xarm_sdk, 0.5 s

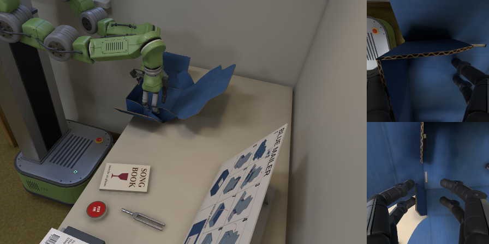R 598 -114 82, 4 6 -100, 2 100 7, 43, tips 18 -30 146, 18 30 146, -18 30 146, -18 -30 147. L 516 71 13, 7 -1 -100, 100 -2 7, 79, tips 18 48 146, 18 -46 147, -18 -47 147, -18 56 146. Base. Camera 922 -951 802, -18 72 -67, 95 30 6
right.set_servo_cartesian([598.4, -113.7, 81.5, 176.3, 2.2, 178.9])
right.set_gripper_position(292)
right.move_thumb(18.5, -29.8, 146.3)
right.move_index(18.4, 29.5, 146.4)
right.move_middle(-18.4, 29.7, 146.1)
right.move_ring(-18.4, -30.0, 146.5)
left.set_servo_cartesian([516.3, 71.3, 12.7, 176.2, 0.2, 89.0])
left.set_gripper_position(530)
left.move_thumb(18.4, 48.4, 146.5)
left.move_index(18.4, -46.2, 146.7)
left.move_middle(-18.4, -47.5, 146.9)
left.move_ring(-18.4, 56.4, 146.3)
base.move(0.0, 0.0, 0.0)

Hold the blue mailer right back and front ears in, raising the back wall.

right.set_servo_cartesian([599.3, -114.4, 81.1, 176.2, 2.1, 178.8])
right.set_gripper_position(360)
right.move_thumb(18.5, -34.8, 146.2)
right.move_index(18.4, 34.5, 146.4)
right.move_middle(-18.4, 13.0, 143.2)
right.move_ring(-18.4, -15.5, 145.6)
left.set_servo_cartesian([514.2, 71.7, 5.1, 177.7, 0.2, 89.0])
left.set_gripper_position(543)
left.move_thumb(18.4, 48.7, 146.9)
left.move_index(18.4, -47.3, 146.4)
left.move_middle(-18.4, -48.5, 146.9)
left.move_ring(-18.4, 54.8, 146.9)
base.move(0.1, 0.0, 0.0)
